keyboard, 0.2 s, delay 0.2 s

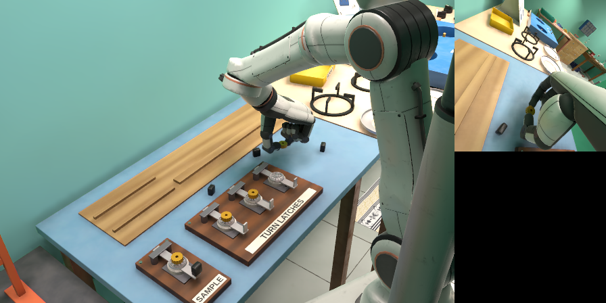R 121 711 1023, 0 100 0, 85 0 53, 7, tips 24 46 154, 26 85 156, 9 63 90, -14 60 81, -31 59 73. Base. Camera 736, -2 57 82, 100 4 0

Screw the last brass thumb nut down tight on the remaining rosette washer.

> a7 r8 s35 q7 x7
